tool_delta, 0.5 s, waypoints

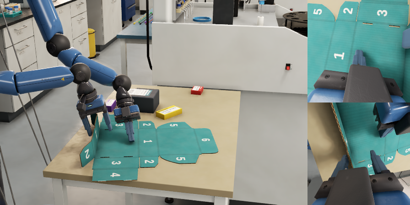R -205 666 1429, 25 97 1, 97 -25 4, 66. L -92 725 1471, 17 79 -59, -98 18 -5, 0. Base. Camera 746, 0 37 93, 100 1 0

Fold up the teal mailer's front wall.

R487486493504500500500 L492508511498498499501 B500500500
